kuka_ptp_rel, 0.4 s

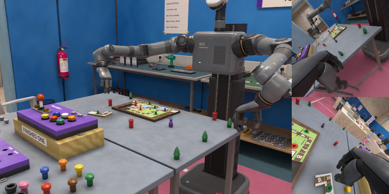R joints 28 74 -20 84 104 -73 -60, 575 -435 152, 5 -6 -100, 44 90 -3, 15, tips 16 31 124, 25 62 125, 6 62 124, -13 40 66. L joints 71 64 -81 51 137 -86 -105, 593 397 120, 1 -1 -100, 17 99 -1, 34, tips 17 -21 123, 26 -72 125, 6 -72 125, -13 -40 66. Torso joints 643. Base. Camera 1618 741 511, -74 -62 -25, -64 77 0

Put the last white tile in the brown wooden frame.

R: PTP_REL {A1 -1.29, A2 -14.04, A3 13.72, A4 -6.85, A5 -17.68, A6 -3.10, A7 11.62}
L: PTP_REL {A1 -0.09, A2 -0.12, A3 0.03, A4 -0.14, A5 -0.03, A6 0.02, A7 -0.08}
L: GRIP(34.8)
SET_torso({t1 1.0})
